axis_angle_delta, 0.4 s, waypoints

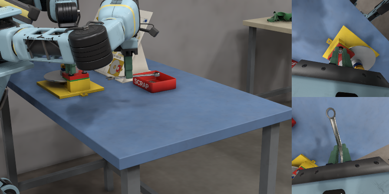R 410 -358 132, 1 0 -100, -37 -93 0, 13. L 341 -59 92, 0 1 -100, -39 92 0, 12. Base. Camera -326 -1636 533, 50 81 -31, 84 -54 -2

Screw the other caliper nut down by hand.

right position: 0.0 0.1 0.1; rotation: 0.48 -0.88 0.06 0.1; gripper: 0.0
left position: 0.0 -0.1 0.1; rotation: 0.00 0.01 -1.00 51.6; gripper: 0.0
base: 0.0 0.0 0.0
